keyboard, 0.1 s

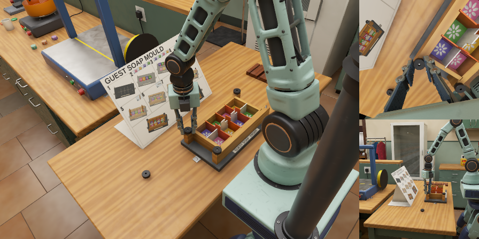R -40 683 642, 0 100 0, 100 0 4, 26. Base. Camera 774, -7 70 71, 100 10 0

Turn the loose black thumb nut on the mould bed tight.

> x26
